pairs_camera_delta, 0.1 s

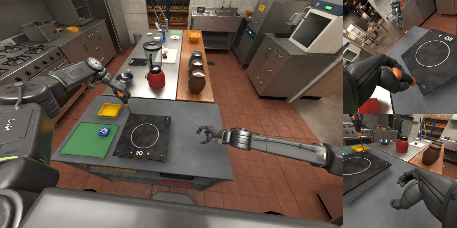R 152 124 600, -52 59 62, -15 -78 61, 44, tips 12 11 104, 20 67 105, 5 68 105, -8 34 55, -18 33 50. L -275 -92 662, 0 62 78, -100 -7 6, 26, tips 14 -18 105, 20 -56 105, 6 -57 105, -9 -36 47, -18 -35 43. Base. Head 6 52. Camera 720, 0 -62 -78

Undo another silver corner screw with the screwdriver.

R: position x=+0 y=+0 z=-1 rotation rx=+0.0 ry=-0.1 rz=+0.0 grip=+1 thumb thumb_x=+0 thumb_y=+0 thumb_z=+0 index index_x=+0 index_y=+0 index_z=+0 middle middle_x=+0 middle_y=+0 middle_z=+0 ring ring_x=+0 ring_y=+0 ring_z=+0 little little_x=+0 little_y=+0 little_z=+0 | L: position x=-1 y=-1 z=-1 rotation rx=+0.2 ry=+1.4 rz=+2.5 grip=-15 thumb thumb_x=+1 thumb_y=-21 thumb_z=-6 index index_x=-1 index_y=+10 index_z=-2 middle middle_x=+0 middle_y=+9 middle_z=-3 ring ring_x=+0 ring_y=+1 ring_z=+0 little little_x=+0 little_y=+0 little_z=+0 | base forward=+0 left=+0 turn_left=+0.0
